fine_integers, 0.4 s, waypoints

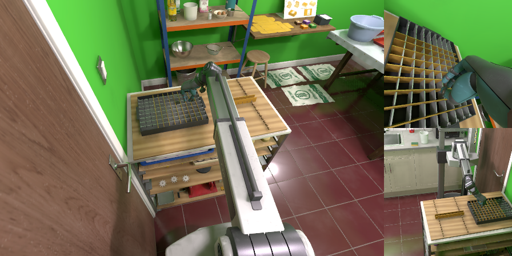R 802 49 985, 3 3 -100, 49 87 4, 8, tips 15 37 121, 24 59 122, 6 59 123, -9 32 78, -18 32 70. Base. Head -10 50. Camera 30 158 1673, 63 -11 -77, -17 -99 0
80207,4892,98541,7899,30197,629,773,1501,3657,12140,2353,5935,12204,628,5925,12307,-885,3161,7847,-1790,3241,6982,0,0,0,-1703,8784

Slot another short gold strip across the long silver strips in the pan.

80291,-8205,98571,14300,27595,671,774,1510,3651,12197,2368,5973,12211,700,5937,12305,-887,3145,7781,-1773,3277,7089,-5,6,-1,-1698,8785
